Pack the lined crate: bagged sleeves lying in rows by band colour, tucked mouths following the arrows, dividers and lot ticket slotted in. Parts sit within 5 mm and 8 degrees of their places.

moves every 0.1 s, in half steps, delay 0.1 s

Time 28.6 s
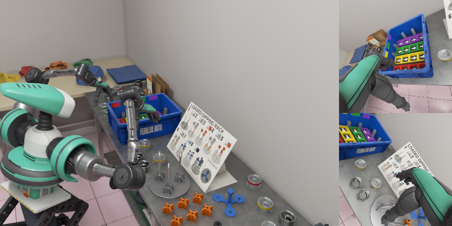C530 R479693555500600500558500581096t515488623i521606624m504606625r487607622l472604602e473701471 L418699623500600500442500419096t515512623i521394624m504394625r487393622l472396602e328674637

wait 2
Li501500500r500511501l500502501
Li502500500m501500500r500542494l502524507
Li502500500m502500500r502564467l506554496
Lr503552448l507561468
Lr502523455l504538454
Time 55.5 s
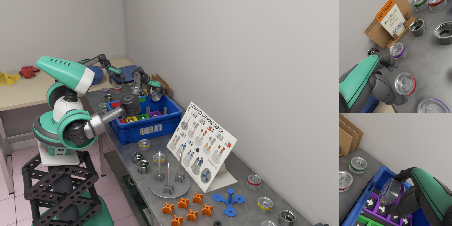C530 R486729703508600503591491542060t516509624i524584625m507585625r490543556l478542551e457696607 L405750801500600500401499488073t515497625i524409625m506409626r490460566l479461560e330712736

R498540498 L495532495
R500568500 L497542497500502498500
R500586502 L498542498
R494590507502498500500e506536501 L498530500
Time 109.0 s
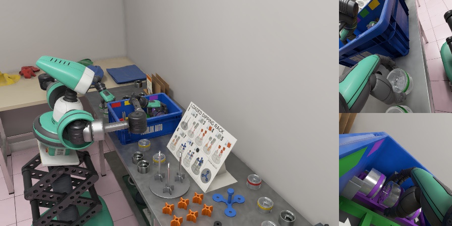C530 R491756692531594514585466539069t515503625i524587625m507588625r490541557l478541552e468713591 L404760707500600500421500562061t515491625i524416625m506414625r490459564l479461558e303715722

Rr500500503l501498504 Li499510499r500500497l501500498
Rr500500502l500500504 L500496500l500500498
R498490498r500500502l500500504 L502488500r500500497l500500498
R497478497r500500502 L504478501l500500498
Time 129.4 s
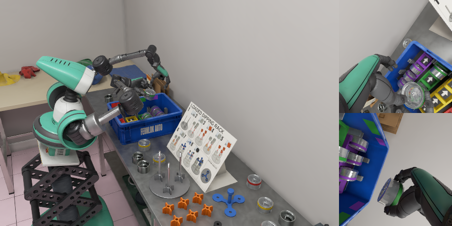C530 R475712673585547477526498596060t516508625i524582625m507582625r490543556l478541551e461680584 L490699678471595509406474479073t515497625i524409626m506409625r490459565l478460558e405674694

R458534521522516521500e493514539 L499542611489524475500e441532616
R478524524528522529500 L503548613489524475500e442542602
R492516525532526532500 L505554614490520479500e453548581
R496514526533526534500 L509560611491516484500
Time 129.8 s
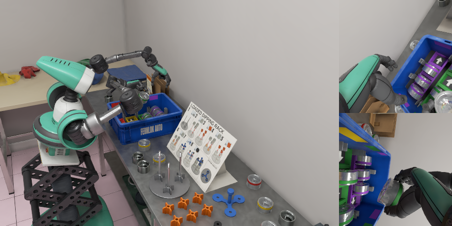C530 R468719678571566477542487590060t516508625i524582625m507582625r490543556l478541551e461684592 L492709701489599504401489496074t515497625i524408626m506409625r490459566l479460559e394683715

R499512524535526535500 L510564609495512487500
R499516524535526535500 L510572607496508489500
R500516525536526533500 L507574604498506491500
R500516525536526533500 L502580599497506493500
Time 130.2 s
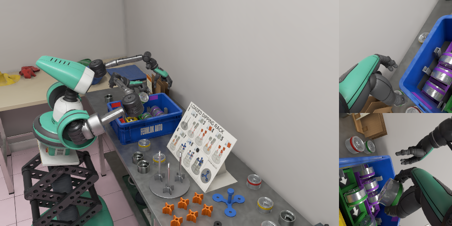C530 R468723683552584483560479577060t516507625i524582625m506582625r490543556l478541551e462690594 L495722721497600501400497503074t515497625i524408626m506409625r490459566l479460559e391691722

R499516524536526533500 L496586589e492544517
R499518524535526535500e507530506 L489590582500502498500e493542515
R500524525536526533500 L488584569500502498500e495538511
R503526523534524530500 L489572555
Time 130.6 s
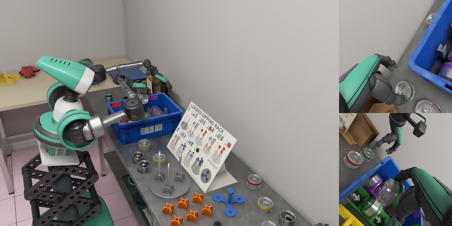C530 R467728689528596499578478558060t515507625i524582625m506582625r490543556l478541551e464697596 L494740740499600500400499506074t515497625i524408626m506409625r490459566l479460559e389701725

R502528519527520527500 L494548536
R501530513520514521500 L496530518
R500522508512508511500 L499510506
R500514502505504503500 L498502500
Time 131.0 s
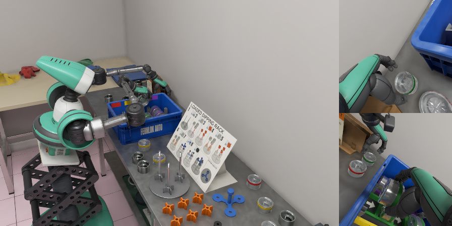C530 R467735694512598514589483543060t514507625i524582625m506582625r490543556l478541551e465706596 L493750747499600500400499506074t515497625i524408626m506409625r490459566l479460559e389707726

R498504500502502500500
hold
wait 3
R500494500
R500492498
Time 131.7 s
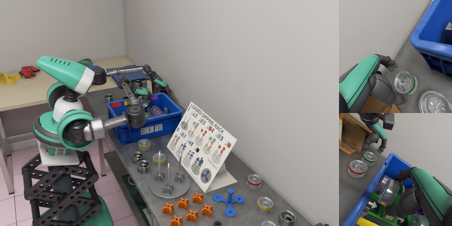C530 R467736694512598515589483542060t514507625i524582625m506582625r490543556l478541551e465706596 L493750746500600500400500506074t515497625i524408626m506409625r490459566l479460559e389707726

hold
hold
hold
R498512500502500500500 L500510498
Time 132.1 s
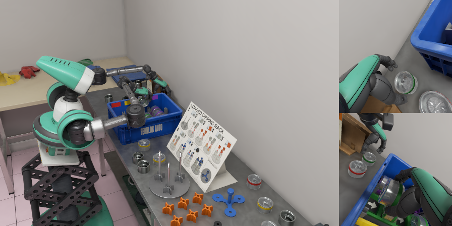C530 R467736694512598515589483542060t514507625i524582625m506582625r490543556l478541551e465706596 L493750746500600500400500506074t515497625i524408626m506409625r490459566l479460559e389707726

R500532502 L502524498
R499558504503500503500 L504540499
R498572508505500503500e503534497 L504544499
R496576507e500532502 L500534498
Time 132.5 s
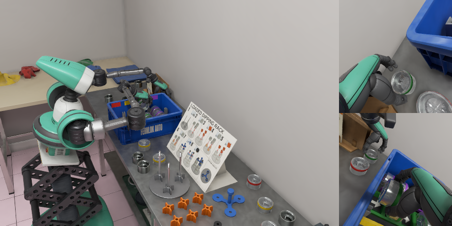C530 R467747695511598517590483541060t514507624i524582625m506582625r490543556l478541551e466712595 L494757746499600500400499506074t515497625i524408626m506409625r490459566l479460559e390710726

R494562509e499526506 L498518500
R495540505502500500500t504536493 L498506500
R498522500t503528496i498486498m500486497 Lt500499500i500502500m500503500
Rt501509500i499495500m500495500 Lt500497500i500504500m500505500
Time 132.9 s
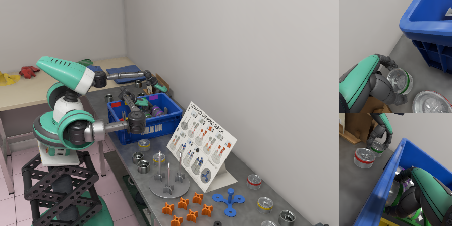C530 R467757696510598518590483541060t514507624i524582625m506582625r490543556l478541551e466716596 L494760746500600500400500506074t515497625i524408626m506409625r490459566l479460559e390712727

Rt500499500i500501500m500501500 Li500504500
R498496500t499499500 Lt500497500i500504500m500505500
Rt499499500i501502500m500502500 Lt500497500i500504500m500501500
Rt500499500i500502500m500502500 Lt500497500i500504500
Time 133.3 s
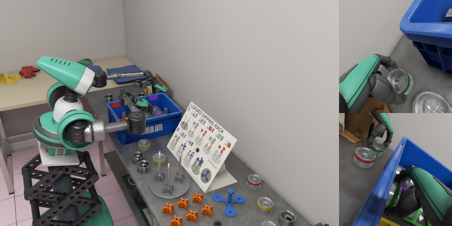C530 R467757696511598518590483541065t514504624i524584625m506584625r490543556l478541551e466716596 L494760746500600500400500506065t515494625i524414626m506414626r490459566l479460559e390712726

Rt500498500i500503500m500503500 Lt500497500i500504500m500499500
Lt500497500i499500500
Rt501500500i500502500r500499501l500499501 Li500501500m500502500
Rt501502500m500501500r500499502l500499504 Lt501491500i499505500m500506499r500500498l500500498
Rt501503500r500498506l500499503 Lt501484499i499509500m500509499r500500497
